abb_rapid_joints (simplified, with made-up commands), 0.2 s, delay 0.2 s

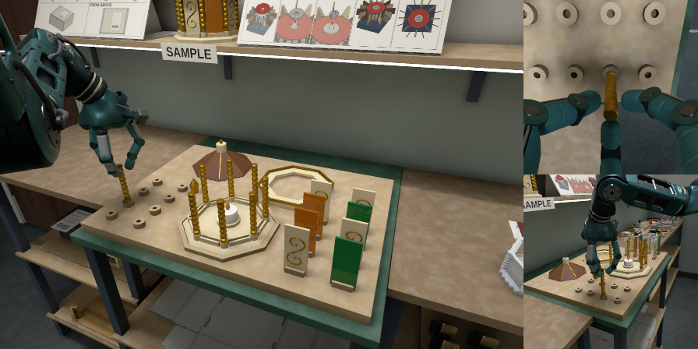R joints -20 11 95 -38 -92 -112, 460 65 922, 0 0 -100, -59 81 0, 22, tips 0 -19 153, 17 10 152, -17 10 153. Torso joints 811. Base. Camera -156 -240 1242, 87 1 -49, 0 -100 -1
MoveAbsJ [-19.9,10.7,94.8,-38.2,-91.6,-112.2], v10, fine, tool0;
g_MoveTo 21.9;
Set_thumb [0.0,-18.9,152.6];
Set_index [16.8,9.7,152.2];
Set_middle [-16.9,9.7,152.9];
Set_torso [811.3];
Set_base [0.0,0.0,0.0];

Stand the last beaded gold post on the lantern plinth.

g_MoveTo 0.0;
Set_thumb [0.0,-10.1,152.6];
Set_index [10.3,6.3,152.3];
Set_middle [-8.5,4.8,152.0];
Set_base [-0.1,0.0,0.0];
